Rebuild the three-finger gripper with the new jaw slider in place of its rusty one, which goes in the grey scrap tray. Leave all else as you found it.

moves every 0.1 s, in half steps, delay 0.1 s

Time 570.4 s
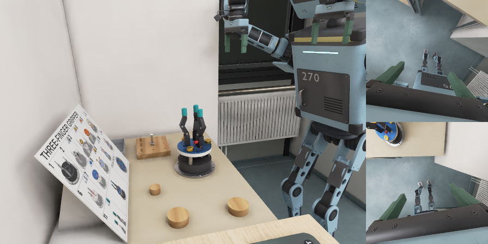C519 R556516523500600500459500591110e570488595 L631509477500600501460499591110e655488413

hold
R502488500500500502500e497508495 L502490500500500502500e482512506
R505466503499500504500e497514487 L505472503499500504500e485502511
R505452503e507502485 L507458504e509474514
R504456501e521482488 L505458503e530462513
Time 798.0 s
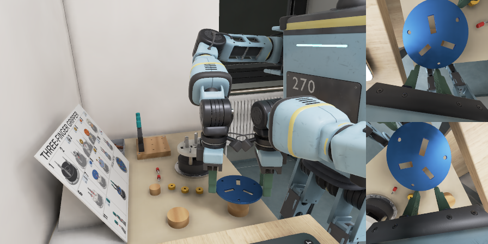C519 R517597392498600500486500401037e520506461 L551597386502600500514500599036e577538315

R511432505497504495500 L488430508501504504500
R507446514e501462525 L484442517501504504500
R497466532499502494500 L474462535501504504500
R487480548499504496500 L466476552501504504500
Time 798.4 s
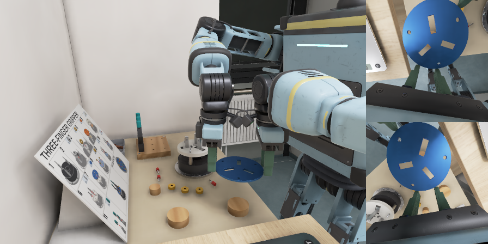C519 R517582394497600500483500401037e520496465 L551583387502600500516500599036e575530316

R481494567499504496500 L457490570502506502500
R474496580499504496500 L450492585501506504500
R471500590499504496500 L448494593501506504500
R469500591499504496500 L448496595
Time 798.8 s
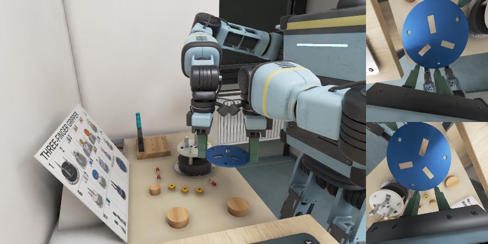C519 R509580411498600500480500402037e518493484 L543580403502600499520500598036e562529333

R469500591499504496500 L448496595503504505500
R469500589499506496500 L450496593503506505500
R469500589499506496500 L450496593503506505500
R470500587499504496500e509498576 L450496591503506505500
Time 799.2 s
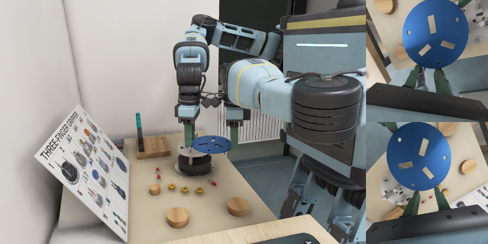C519 R500580431498600500477500403037e518493502 L533580422503600499522500597036e555528353

R474500580499504496500 L454496584503506505500
R478500569498504498500 L458496575
R481498557498504498500 L463496565503504507500
R487502548 L469498556
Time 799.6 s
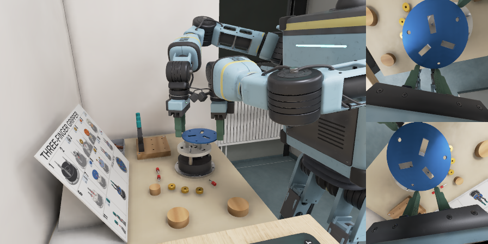C519 R493580447498600500475500403037e520493513 L526580437503600499525500597036e553528366

R492504537499504496500e508522537 L474500543503504505500
R496506526e505524530 L478500532
R502508511e501516515 L485504519
R506510499 L490508508
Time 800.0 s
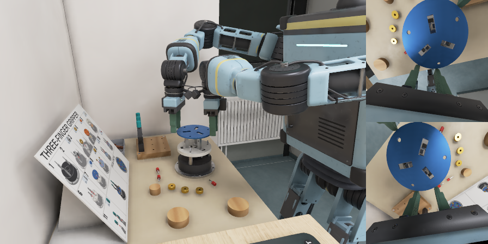C519 R489580456498600500473500404037e522496521 L522581445502600499526500597036e553527377

R508506494
hold
L493498505
hold
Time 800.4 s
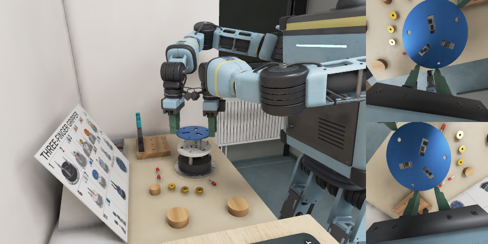C519 R489581456498600500473500404037e522498521 L521582446502600500526500597036e553527377

hold
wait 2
R512504494 L495500503
R513508497 L495506503501504504500
R513510497 L495508503
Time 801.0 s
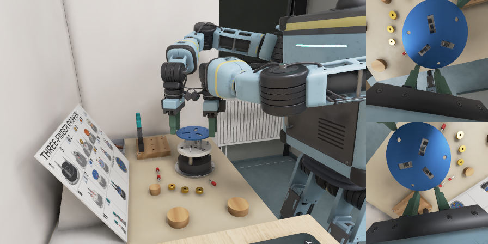C519 R489582457498600500473500404037e522498521 L522582446501600500526500596036e553528377

R511510496 L493506505
R510510494499502496500 L493508505
R510512494 L493510503
R510516494 L493512503
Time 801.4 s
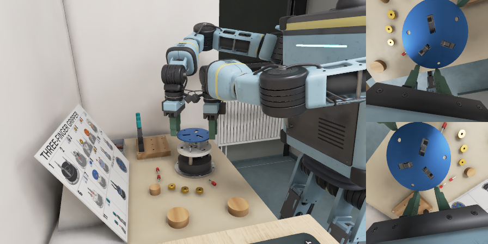C519 R489584457498600501473500404037e521499521 L522585446501600499527501596036e553529378

R510518494 L493514505
R510520494 L493516505
R510518494 L491516504
R510518494 L491514502
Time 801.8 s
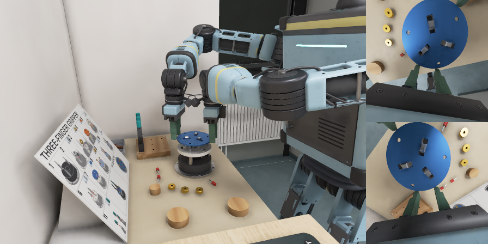C519 R489588457498600501473500404037e521501520 L522589446501600499527501596036e553531378

R510516494 L493512505
R510514494 L493510505
R510512494 L493510505
R510512494 L493510505
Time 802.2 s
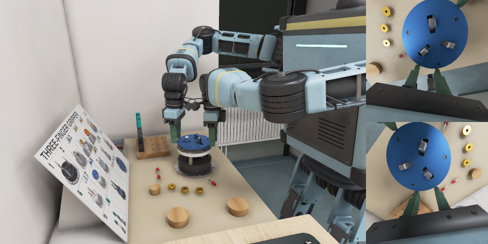C519 R489591457498600501473500404037e520502520 L522592446501600499527501596036e554532378

R510514494 L493510503
R510514494498504498500 L491508502
R509512496 L491508502502504502500
R511508496497506497500 L491504502502506502500
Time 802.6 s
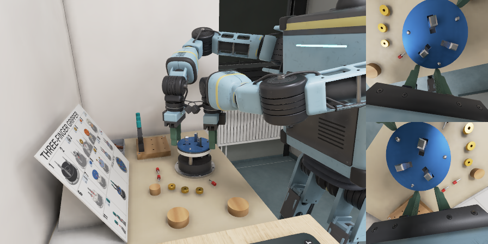C519 R489594457498600501472500404037e520504519 L522594446502600499528500596036e554533378

R511504496497506495500 L492502500503506505500
R512502494499500496500 L491500502503502505500
R510502492499496496500 L491500504502496502500
R510504490499494496500 L492498506502494502500
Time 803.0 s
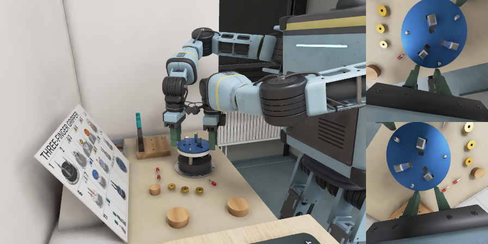C519 R489594457498600501472500404037e520504519 L522595446502600499528500596036e554534378

R509504490499494496500 L492500506501494504500
R509502490 L494500507503496505500
R508500492497498497500 L492498506503498505500
R510500494497500497500 L493498505502502502500
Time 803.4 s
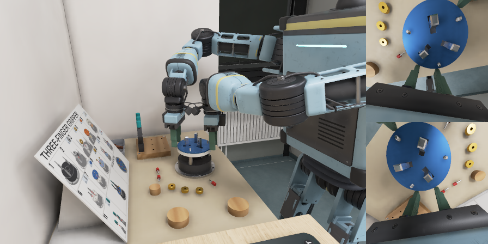C519 R489594456498600501475500403037e519504518 L522595446501600499524500597037e554534379

R510502494497504497500 L491500502502506502500
R509504496499506496500 L491502502503506505500
R511506496499506496500 L491504502503504505500
hold
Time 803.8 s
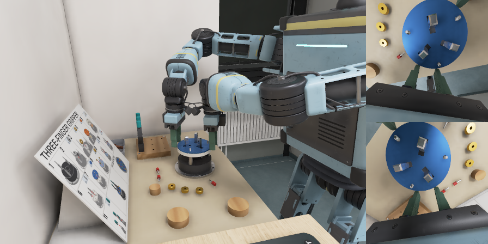C519 R489595457498600501473501404037e520504519 L522595446501600499526500596036e554534379

L491504502
hold
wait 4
R505502495 L498502500
R498502498 L502502498
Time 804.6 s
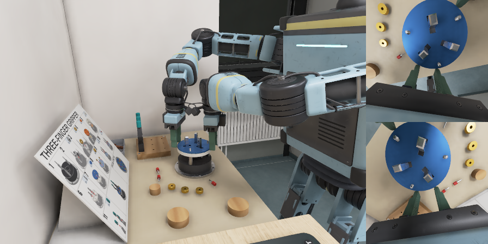C519 R489595457499600501473500404037e519504518 L522595446501600499526500596036e554534378

R494502501 L507502497
R489500502498500500540 L511500496500502500540
R491490502498502500540 L509490498500502500540
R495478503500502500540 L505478497500502500540
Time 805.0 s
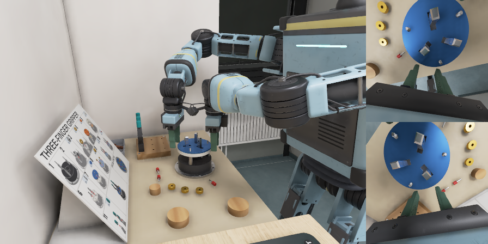C519 R488594457500600500472500404056e519505519 L524595446500600500528500596054e554534376

R497464503500502500539 L501462496500502500540
R497454503500502500500e508472508 L501452496500502500500
R497450505500502500500 L501452496500502502500
R497456505500502500500 L501458496500504500500
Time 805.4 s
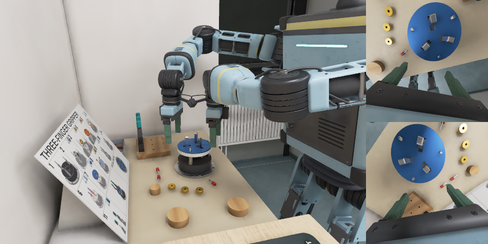C519 R487585458499600500471500404095e521500521 L524585445499600500529500596094e553529375

R497470503500502500500 L501470496
R498482502 L500482498
R500492500 L500492500
hold
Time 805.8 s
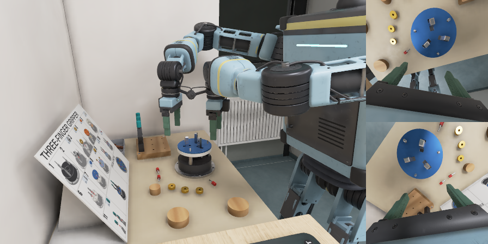C519 R487580458499600500470500405095e522498522 L524581444500600500530500595094e553526374

hold
L500500500
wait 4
R500502490500492500460 L505496489
R499506475500482500460 L512490474e501504469
